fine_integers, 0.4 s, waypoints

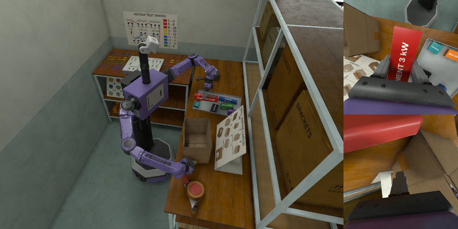R 630 -218 82, 12 80 -59, -91 33 25, 0. L 414 265 229, 1 -33 -94, -45 84 -30, 55. Base. Camera 927 -859 1276, -42 56 -72, 81 59 -1
63040,-21786,8202,-12438,20235,9202,0,41445,26482,22912,7051,-29467,4996,5474,0,0,0

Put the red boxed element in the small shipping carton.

63059,-21888,8159,-12431,20228,9218,0,45734,14356,28891,-1383,-31166,4100,4800,0,-1,-1
